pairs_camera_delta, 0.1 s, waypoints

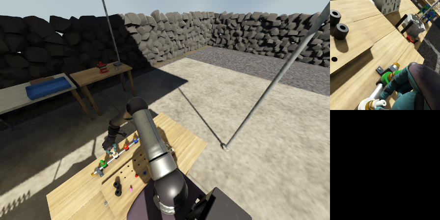R -394 316 840, 0 74 67, -49 58 -65, 4, tips 15 33 124, 16 61 125, 6 45 62, -10 43 56, -22 42 51. Base. Camera 887, 0 -74 -68

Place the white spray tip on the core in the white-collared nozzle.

position x=+5 y=-5 z=-10 grip=+12 thumb thumb_x=+0 thumb_y=-9 thumb_z=+0 index index_x=-1 index_y=+8 index_z=+0 middle middle_x=+0 middle_y=-1 middle_z=+7 ring ring_x=+0 ring_y=-2 ring_z=+6 little little_x=+0 little_y=+0 little_z=+3 | base forward=-1 left=+1 turn_left=+0.0
